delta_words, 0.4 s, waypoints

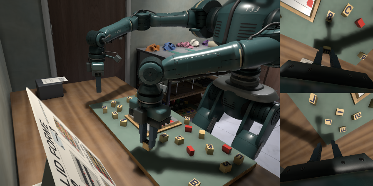R -167 319 805, 0 100 1, 21 0 -98, 32. L 35 345 472, 1 100 -1, 72 -1 -69, 23. Base. Camera 423, 1 39 92, 100 -4 0

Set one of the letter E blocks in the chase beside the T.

R right 0 L left 2 up 15 away 64 ccw 26 close 9
